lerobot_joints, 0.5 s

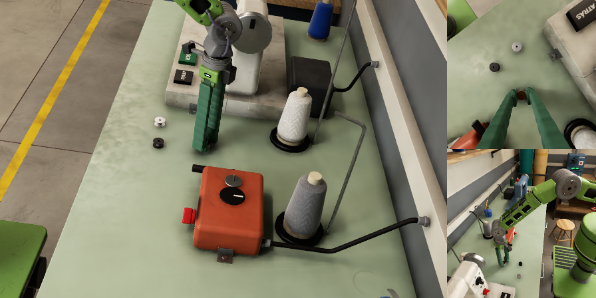R joints 71 67 65 0 48 46, 298 -674 28, 0 0 -100, 89 -45 0, 27. Torso joints 141. Camera -837 -673 886, 79 -3 -61, 6 -99 13
{"j1.pos": 71.2, "j2.pos": 66.7, "j3.pos": 65.1, "j4.pos": -0.3, "j5.pos": 48.2, "j6.pos": 45.9, "grip.pos": 19, "t1.pos": 141.0}

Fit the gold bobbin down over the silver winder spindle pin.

{"j1.pos": 75.4, "j2.pos": 60.4, "j3.pos": 65.6, "j4.pos": 0.0, "j5.pos": 54.2, "j6.pos": 57.4, "grip.pos": 15, "t1.pos": 141.0}
